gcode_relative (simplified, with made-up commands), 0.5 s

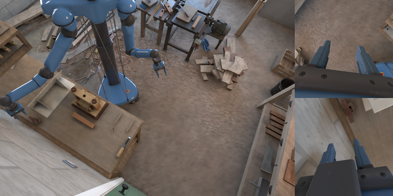R 442 -772 1110, 8 -14 -99, -44 88 -16, 44. L 419 420 1118, 49 24 -84, -16 -92 -35, 60. Base. Camera 1113 -22 2443, -36 17 -92, 31 95 5

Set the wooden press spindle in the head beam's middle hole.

T1 G91 G1 X-5.9 Y-5.9 Z-19.5 A5.0 B3.7 C10.4 S43.5
